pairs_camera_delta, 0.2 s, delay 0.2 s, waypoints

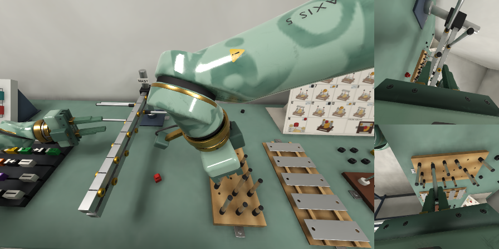R 88 91 296, 43 62 66, -13 -68 73, 9. L -288 -1 452, 95 -14 29, 5 -84 -55, 28. Base. Head 17 43. Camera 431, 0 -73 -68

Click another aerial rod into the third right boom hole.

R: position x=-23 y=-31 z=+18 rotation rx=-2.4 ry=-10.6 rz=+14.1 grip=-9 | L: position x=+7 y=+3 z=-20 rotation rx=+11.9 ry=+9.2 rz=+10.4 | base forward=+0 left=+0 turn_left=+0.0
